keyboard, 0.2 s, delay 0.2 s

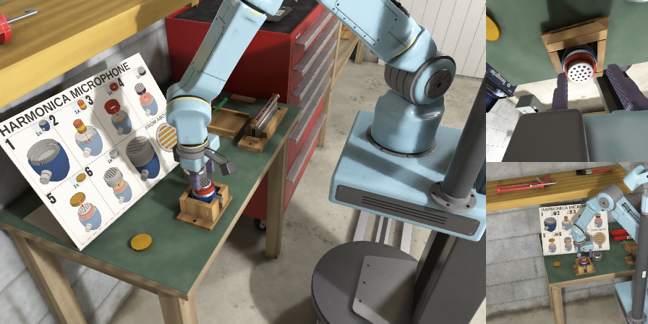R -105 569 664, 1 100 0, 41 -1 91, 55. Base. Camera 667, 0 61 79, 100 1 0

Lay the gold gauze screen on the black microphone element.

> a29 f2 s24
